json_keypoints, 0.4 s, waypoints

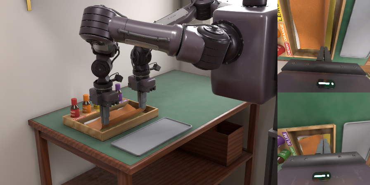R 495 30 54, 0 0 -100, -100 2 0, 2. L 499 235 54, 0 0 -100, -100 2 0, 2. Base. Camera -445 1079 598, 64 -70 -33, -74 -67 -3
{"right": {"points": [495.4, 30.2, 174.0, 506.4, 29.5, 54.0, 484.5, 29.9, 54.0]}, "left": {"points": [498.9, 234.2, 174.3, 488.1, 234.8, 54.3, 510.0, 234.4, 54.3]}, "base": [0.0, 0.0, 0.000]}

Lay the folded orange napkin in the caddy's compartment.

{"right": {"points": [487.2, 30.3, 164.1, 497.3, 29.7, 44.1, 477.3, 30.0, 44.1]}, "left": {"points": [490.8, 233.5, 164.1, 480.8, 234.1, 44.1, 500.8, 233.8, 44.1]}, "base": [0.0, -0.1, 0.001]}
